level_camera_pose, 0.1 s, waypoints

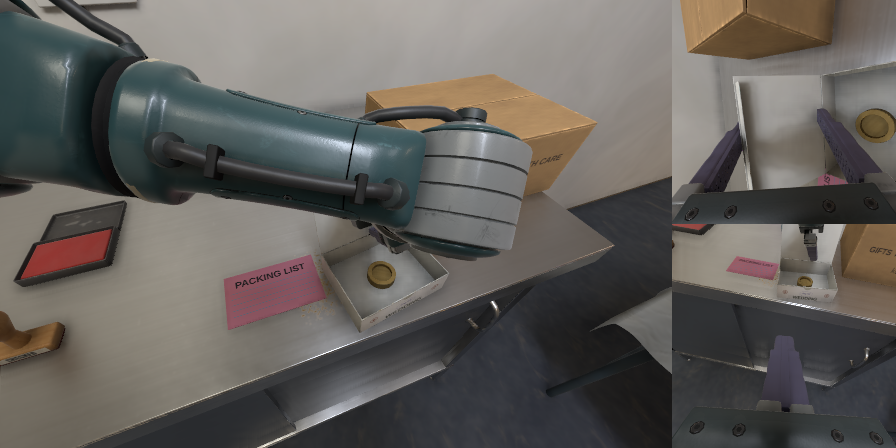R 128 247 -14, -39 58 72, 88 0 47, 0. L 41 245 275, -9 67 73, 33 72 -62, 80. Camera 332, 0 73 68, 100 0 0
R532562246461558572588500547000 L510561319491567573533572438080

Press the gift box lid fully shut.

L513560315490565576532574441080
